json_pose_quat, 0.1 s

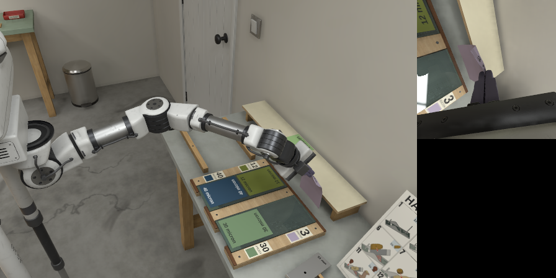R 994 -234 1003, 70 0 -72, 72 1 70, 0. Base. Camera 415 -829 1732, 30 73 -62, 93 -37 1
{"arm": {"position": [0.994, -0.234, 1.003], "rotation": [0.264, 0.653, 0.658, 0.266], "gripper": 0.000}, "base": [0.000, 0.000, 0.000]}

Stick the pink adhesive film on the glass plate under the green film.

{"arm": {"position": [0.988, -0.244, 0.976], "rotation": [0.266, 0.653, 0.657, 0.266]}}
